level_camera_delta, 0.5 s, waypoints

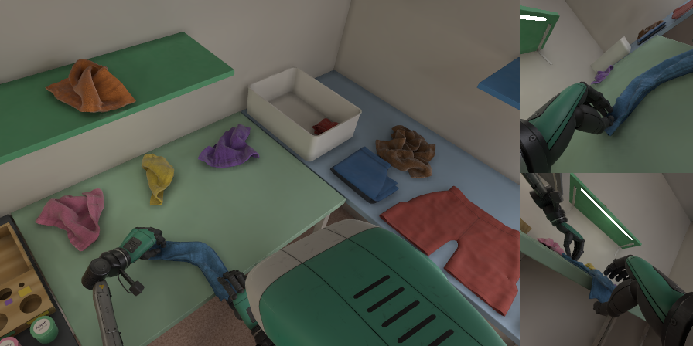R -4 1017 508, -52 48 71, -28 -88 39, 60, tips 15 10 124, 21 84 125, 4 85 125, -13 85 122, -28 87 109. L -206 992 620, 27 86 43, -44 51 -74, 5, tips 15 -37 124, 21 -57 126, 4 -57 126, -13 -57 122, -28 -60 109. Base. Camera 1015, 6 72 69, 100 -9 0

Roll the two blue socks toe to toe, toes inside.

R491503508503500502495t500505500i500498500m500499500r500494500l500494500 L500502500500500500501t500501501i500500500m500500500r500500500 B500500500
